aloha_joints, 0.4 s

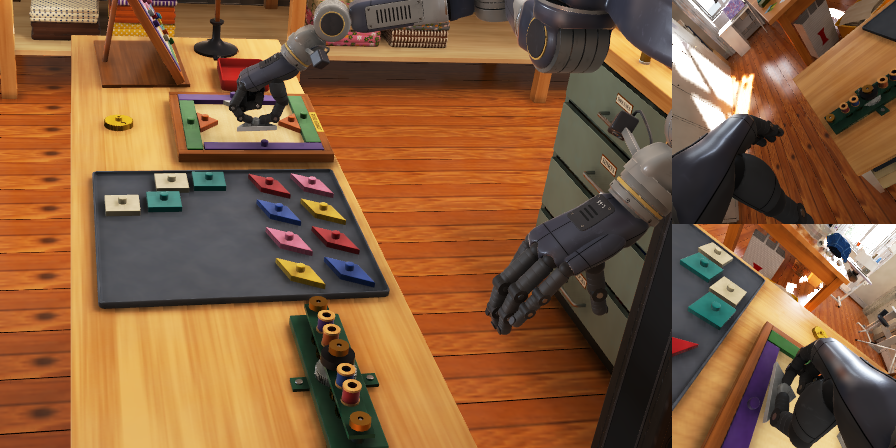R joints 88 85 -103 75 96 -36 -10, 488 -546 54, 6 0 -100, 99 -10 6, 2, tips 18 34 106, 19 58 108, 6 44 65, -10 41 58, -21 40 53. L joints -95 -67 142 126 79 -112 21, 335 347 252, 0 0 -100, -100 0 0, 96, tips 15 12 123, 21 -106 124, 4 -106 125, -13 -107 122, -28 -104 102. Torso joints 549. Base. Camera 812 1149 827, -25 -84 -49, -97 23 10
[-1.650, -1.161, 2.485, 2.206, 1.385, -1.956, 0.364, 1.00, 0.015, 0.012, 0.123, 0.021, -0.106, 0.124, 0.004, -0.106, 0.125, -0.013, -0.107, 0.122, -0.028, -0.104, 0.102, 1.535, 1.483, -1.803, 1.317, 1.667, -0.624, -0.180, 0.02, 0.018, 0.034, 0.106, 0.019, 0.058, 0.108, 0.006, 0.044, 0.065, -0.010, 0.041, 0.058, -0.021, 0.040, 0.053, 0.549, 0.000, 0.000, 0.000]

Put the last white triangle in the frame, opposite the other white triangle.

[-1.650, -1.160, 2.485, 2.207, 1.385, -1.956, 0.364, 1.00, 0.015, 0.012, 0.123, 0.021, -0.106, 0.124, 0.004, -0.106, 0.125, -0.013, -0.107, 0.122, -0.028, -0.104, 0.102, 1.526, 1.489, -1.867, 1.324, 1.547, -0.556, 0.020, 0.00, 0.018, 0.035, 0.105, 0.019, 0.054, 0.106, 0.006, 0.044, 0.065, -0.010, 0.041, 0.058, -0.021, 0.041, 0.052, 0.549, 0.000, 0.000, 0.000]
